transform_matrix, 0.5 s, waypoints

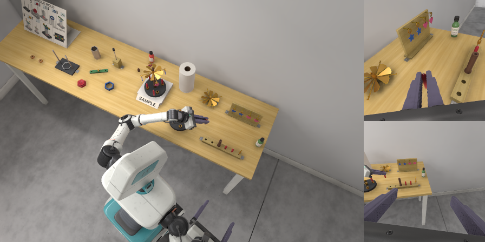R 197 -336 404, 85 9 -53, 5 -99 -10, 128. L 616 56 110, 65 -47 -60, -58 -81 0, 11. Base. Camera -15 -285 1642, 31 27 -91, 68 -73 2
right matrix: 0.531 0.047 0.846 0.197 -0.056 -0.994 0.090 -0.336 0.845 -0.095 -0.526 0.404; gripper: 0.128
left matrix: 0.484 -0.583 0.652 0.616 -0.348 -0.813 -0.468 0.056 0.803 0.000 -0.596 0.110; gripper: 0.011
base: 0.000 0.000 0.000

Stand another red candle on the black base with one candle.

left matrix: 0.551 -0.370 0.748 0.603 -0.218 -0.929 -0.299 0.201 0.805 0.002 -0.593 0.109; gripper: 0.007
